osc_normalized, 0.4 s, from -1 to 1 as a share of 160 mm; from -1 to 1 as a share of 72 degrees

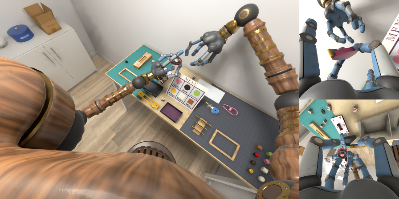R 719 -58 278, -14 49 -86, -99 -4 13, 80, tips 0 -50 179, 49 0 179, 0 50 179, -49 0 179. L 687 35 254, 69 -69 23, -61 -72 -33, 46, tips 0 33 177, 123 0 174, -1 -33 178, -129 0 171. Camera 99 20 790, 44 15 -88, 32 -95 0

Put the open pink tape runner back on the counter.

[-0.123, 0.357, 0.098, 0.053, -0.020, 0.107, 0.17, 0.000, 0.000, 0.000, 0.000, 0.000, 0.000, 0.000, 0.000, 0.000, 0.000, 0.000, 0.000, 0.000, 0.005, 0.000, 0.000, 0.000, 0.000, 0.68, 0.000, 0.000, 0.000, -0.051, 0.000, 0.027, 0.000, 0.000, 0.000, 0.000, 0.000, 0.000]
